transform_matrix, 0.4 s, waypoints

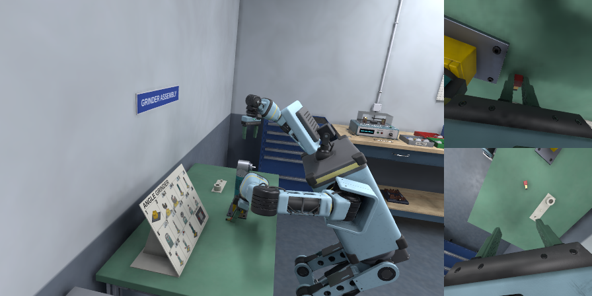R 520 -310 329, 0 1 -100, 70 72 1, 72. L 524 104 17, 35 6 -93, -16 99 1, 17. Base. Camera 393 1324 755, 17 -94 -30, -98 -19 7
right matrix: -0.716 0.698 0.004 0.520 0.698 0.716 0.010 -0.310 0.004 0.010 -1.000 0.329; gripper: 0.072
left matrix: -0.921 -0.162 0.354 0.524 -0.149 0.987 0.063 0.104 -0.360 0.005 -0.933 0.017; gripper: 0.017
base: 0.000 0.000 0.000

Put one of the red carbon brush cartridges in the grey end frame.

left matrix: -0.915 -0.282 0.289 0.520 -0.268 0.959 0.087 0.111 -0.302 0.002 -0.953 0.046; gripper: 0.010
